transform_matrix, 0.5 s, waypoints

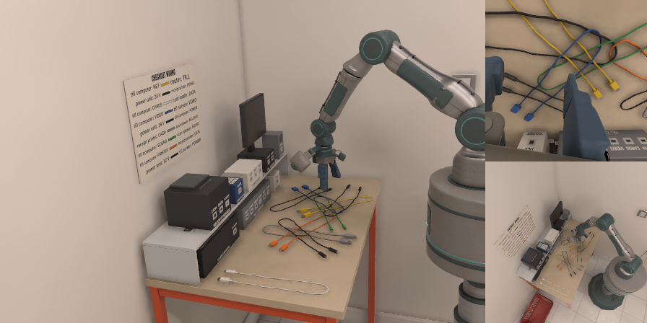R 579 -146 899, 0 0 -100, 20 98 0, 90. Base. Camera 21 1500 1594, 47 -83 -31, -88 -47 -8
matrix: -0.980 0.201 0.000 0.579 0.201 0.980 0.003 -0.146 0.001 0.003 -1.000 0.899; gripper: 0.090
base: 0.000 0.000 0.000

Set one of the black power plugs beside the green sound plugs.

matrix: -0.980 0.201 0.000 0.579 0.201 0.980 0.004 -0.148 0.001 0.004 -1.000 0.898
base: 0.017 -0.110 0.002
